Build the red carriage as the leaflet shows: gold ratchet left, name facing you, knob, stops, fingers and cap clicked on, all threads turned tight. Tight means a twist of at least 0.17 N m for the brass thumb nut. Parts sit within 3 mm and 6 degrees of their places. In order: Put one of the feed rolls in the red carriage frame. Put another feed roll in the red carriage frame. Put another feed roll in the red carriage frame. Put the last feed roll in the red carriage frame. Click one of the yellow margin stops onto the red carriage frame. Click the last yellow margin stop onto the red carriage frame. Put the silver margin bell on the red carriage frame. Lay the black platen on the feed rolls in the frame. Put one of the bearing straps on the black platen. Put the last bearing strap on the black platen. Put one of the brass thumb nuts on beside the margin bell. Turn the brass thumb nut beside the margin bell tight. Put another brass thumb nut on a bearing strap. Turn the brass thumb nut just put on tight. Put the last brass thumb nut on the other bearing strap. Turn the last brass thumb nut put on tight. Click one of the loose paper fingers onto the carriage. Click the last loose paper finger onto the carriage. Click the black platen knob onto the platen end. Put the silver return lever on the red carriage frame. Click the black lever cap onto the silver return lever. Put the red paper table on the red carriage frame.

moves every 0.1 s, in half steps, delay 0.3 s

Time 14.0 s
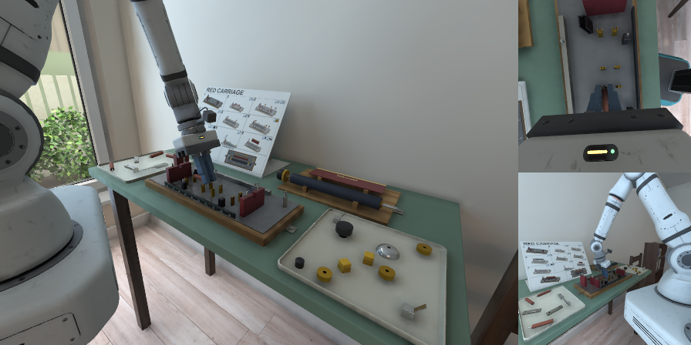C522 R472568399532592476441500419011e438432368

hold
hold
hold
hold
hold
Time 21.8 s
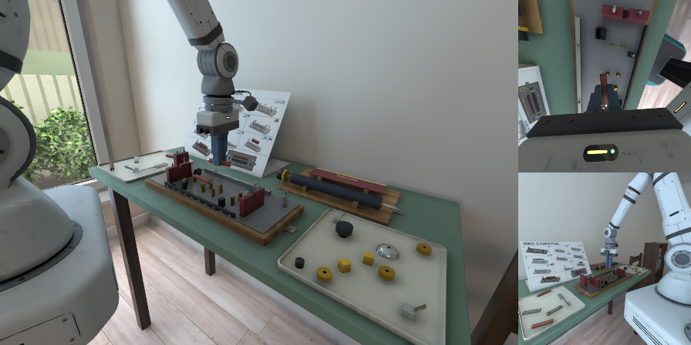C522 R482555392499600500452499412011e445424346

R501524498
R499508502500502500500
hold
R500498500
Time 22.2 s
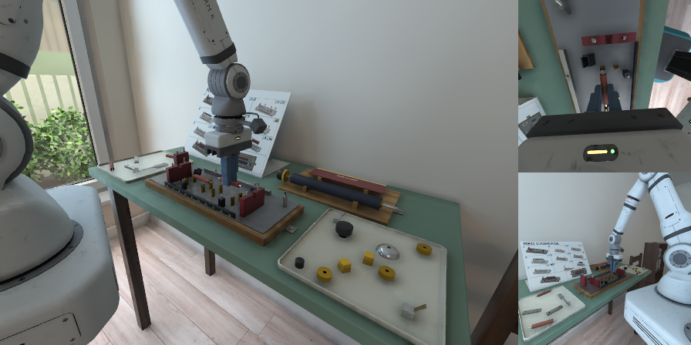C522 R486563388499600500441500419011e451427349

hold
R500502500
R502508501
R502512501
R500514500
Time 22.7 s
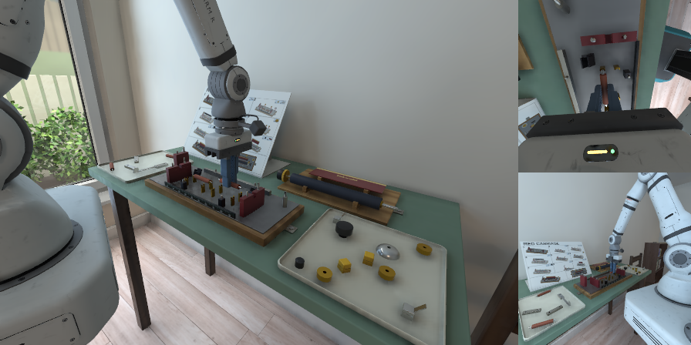C522 R486564388499600500441500419011e451427350

R500514500
R500514500
R500512500
hold
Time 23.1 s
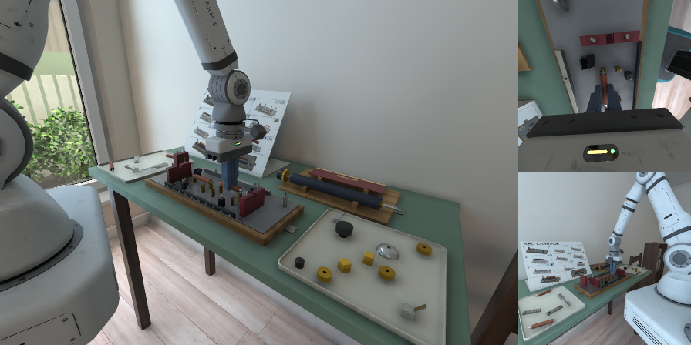C522 R486566388499600500441500419011e453429351

hold
hold
R500500500500500500511
hold
hold
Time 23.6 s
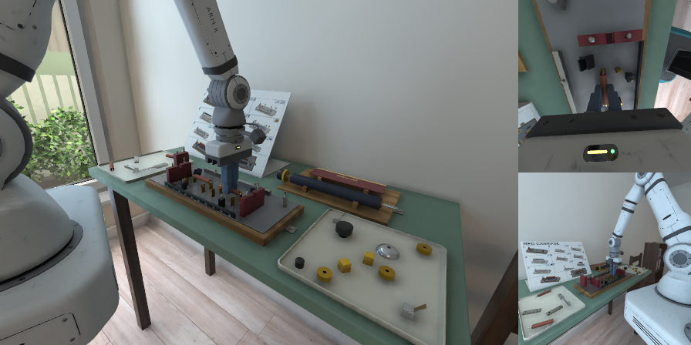C522 R486568388499600500441500419011e453429352

hold
hold
hold
R500482500500498500500
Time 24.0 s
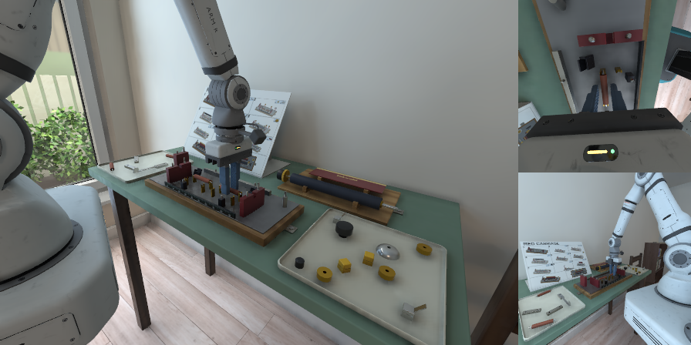C522 R486568388499600500441500419022e454429352

R496462502500492500500
R476448512500474500500
R452448523500456500500
R432458536500446500500
R422470539500442500500
R415480541499440502500
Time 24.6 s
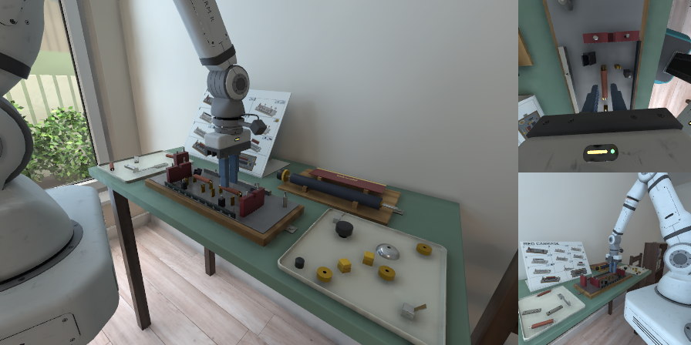C522 R484561389499600500451500413022e446425348

R414484543499440502500
R413488544502442501500
R414492543502442501500
R414494543502442501500
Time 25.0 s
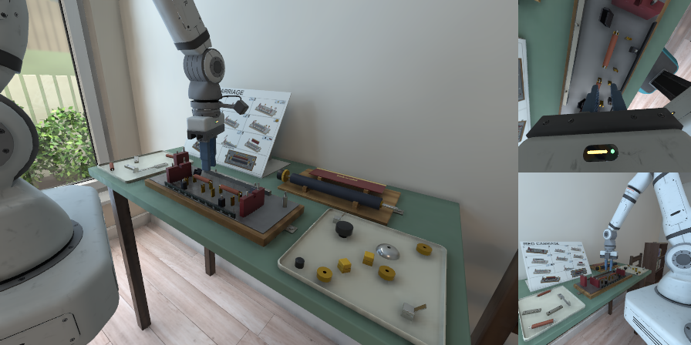C522 R468555397500600499489499401022e437423347

R415496545499440502500
R413498544499440502500
R413498544499440502500
R413498544502442501500
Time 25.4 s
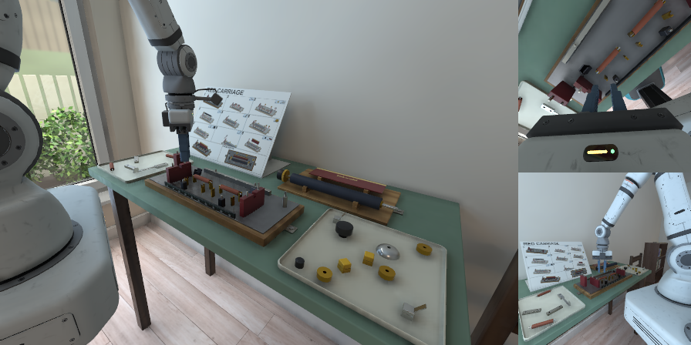C522 R451553406500600499530500404022e431423350

R413500544502442501500
R413502544502442501500
R414502543500442503500
R414502543499440502500
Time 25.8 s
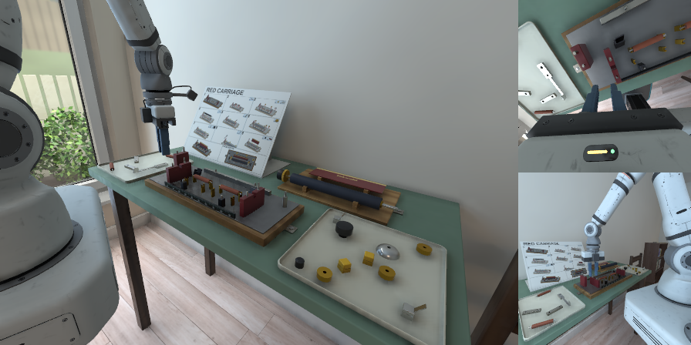C522 R434553415500600499566499425022e425424355

R414504543499440502500
R413508544502442501500
R414510543502442501500
R414514543500442500500
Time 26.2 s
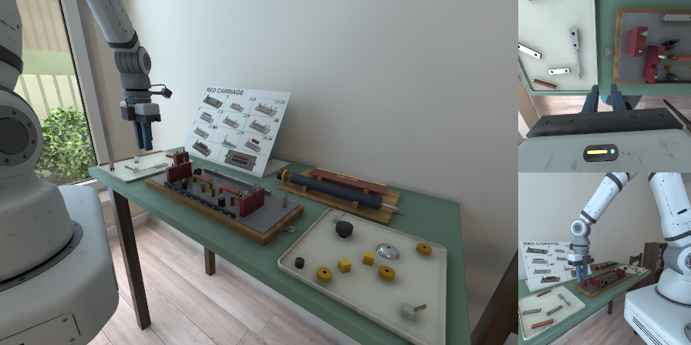C522 R416553424500600498591499458022e418427361

R416518544499442502500
R416524544500442503500
R420530542502440501500
R426542537502442501500
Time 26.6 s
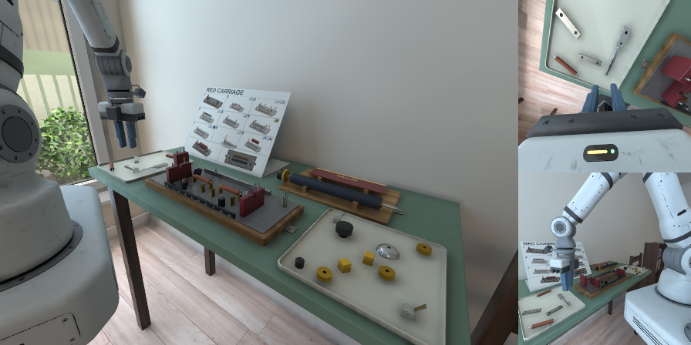C522 R399556433501600498600499497022e410432369

R437552530500444500500
R459552521500454500500
R479544511502468501500
R492524504502484501500
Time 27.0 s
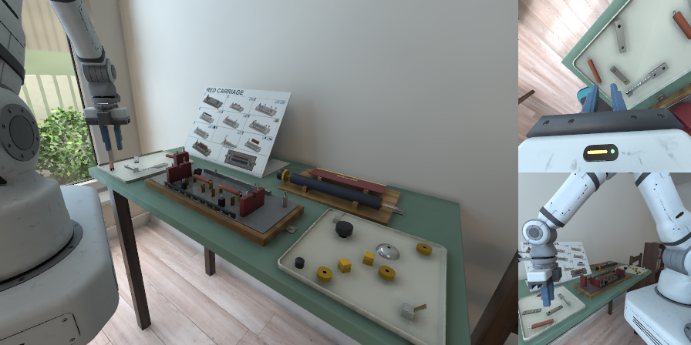C522 R384563441500600499593500537022e402440379

R500510500
R500500500
R501500498500500500500
hold
